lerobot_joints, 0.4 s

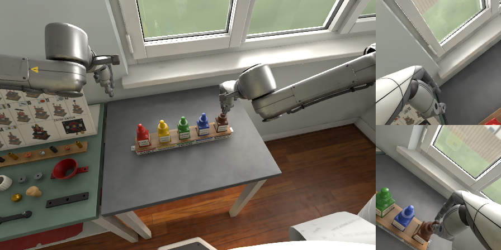R joints 80 75 -110 131 26 -55 102, 572 -262 154, 0 0 -100, 100 0 0, 2, tips 16 38 134, 17 63 136, 7 49 67, -11 47 60. L joints 94 57 -100 120 51 -61 95, 657 122 251, -1 -1 -100, -100 5 1, 13, tips 15 -30 134, 16 -71 135, 7 -47 80, -11 -43 71. Torso joints 715. Base. Head -13 51. Camera 130 -18 657, 61 -14 -78, -23 -97 0
{"right_j1.pos": 80.4, "right_j2.pos": 75.2, "right_j3.pos": -110.2, "right_j4.pos": 131.3, "right_j5.pos": 25.6, "right_j6.pos": -55.5, "right_j7.pos": 102.5, "right_grip.pos": 2, "right_thumb_x.pos": 16.4, "right_thumb_y.pos": 37.6, "right_thumb_z.pos": 134.0, "right_index_x.pos": 17.0, "right_index_y.pos": 62.7, "right_index_z.pos": 135.6, "right_middle_x.pos": 7.1, "right_middle_y.pos": 48.8, "right_middle_z.pos": 67.5, "right_ring_x.pos": -10.9, "right_ring_y.pos": 47.0, "right_ring_z.pos": 60.0, "left_j1.pos": 94.3, "left_j2.pos": 57.4, "left_j3.pos": -100.3, "left_j4.pos": 119.8, "left_j5.pos": 51.3, "left_j6.pos": -61.4, "left_j7.pos": 95.0, "left_grip.pos": 13, "left_thumb_x.pos": 15.1, "left_thumb_y.pos": -29.7, "left_thumb_z.pos": 134.5, "left_index_x.pos": 16.4, "left_index_y.pos": -71.2, "left_index_z.pos": 135.3, "left_middle_x.pos": 6.9, "left_middle_y.pos": -46.8, "left_middle_z.pos": 79.9, "left_ring_x.pos": -10.7, "left_ring_y.pos": -43.3, "left_ring_z.pos": 71.5, "t1.pos": 714.6, "forward.pos": 0.0, "left.pos": 0.0, "turn_left.pos": 0.0, "pan.pos": -13.1, "tilt.pos": 51.0}

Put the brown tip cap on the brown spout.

{"right_j1.pos": 78.5, "right_j2.pos": 74.4, "right_j3.pos": -110.0, "right_j4.pos": 130.2, "right_j5.pos": 23.7, "right_j6.pos": -55.3, "right_j7.pos": 103.3, "right_grip.pos": 0, "right_thumb_x.pos": 17.4, "right_thumb_y.pos": 51.5, "right_thumb_z.pos": 130.0, "right_index_x.pos": 19.0, "right_index_y.pos": 49.6, "right_index_z.pos": 130.3, "right_middle_x.pos": 7.0, "right_middle_y.pos": 48.3, "right_middle_z.pos": 67.8, "right_ring_x.pos": -10.9, "right_ring_y.pos": 46.3, "right_ring_z.pos": 60.4, "left_j1.pos": 94.3, "left_j2.pos": 57.4, "left_j3.pos": -100.3, "left_j4.pos": 119.7, "left_j5.pos": 51.3, "left_j6.pos": -61.4, "left_j7.pos": 95.0, "left_grip.pos": 12, "left_thumb_x.pos": 14.8, "left_thumb_y.pos": -29.8, "left_thumb_z.pos": 134.5, "left_index_x.pos": 16.2, "left_index_y.pos": -71.0, "left_index_z.pos": 135.5, "left_middle_x.pos": 6.8, "left_middle_y.pos": -46.8, "left_middle_z.pos": 79.8, "left_ring_x.pos": -10.7, "left_ring_y.pos": -43.6, "left_ring_z.pos": 71.3, "t1.pos": 714.6, "forward.pos": 0.0, "left.pos": 0.0, "turn_left.pos": 0.0, "pan.pos": -13.1, "tilt.pos": 51.0}
